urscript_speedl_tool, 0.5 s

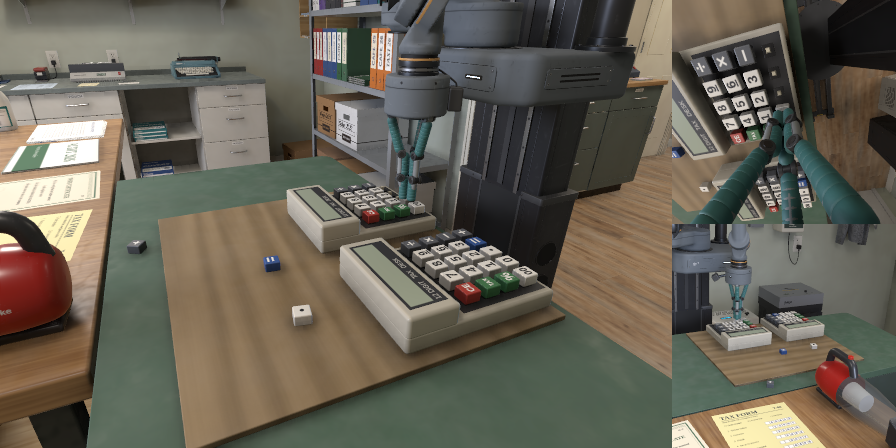R 129 262 682, 0 100 0, 60 0 80, 2. Camera 328, 0 43 90, 100 0 0

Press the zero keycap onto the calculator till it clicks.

speedl(in_tool([0.003, 0.003, 0.017, 0.00, 0.00, 0.00]), a=5)
rq_move(255)
